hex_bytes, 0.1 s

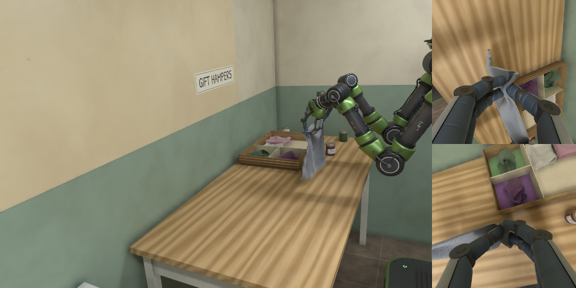R 488 442 1708, -44 86 25, 62 9 78, 0, tips 0 -8 144, 12 6 147, -12 9 146. L 390 442 1519, -23 94 26, -61 -34 72, 0, tips 0 11 145, 12 -6 145, -12 -6 147. Base. Camera 1500, -2 29 96, 100 8 0

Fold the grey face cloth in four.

799813823800800800FFF8008008008008008008008008007E079D82E8197F17FDFFF800800800800800800800800800800800800
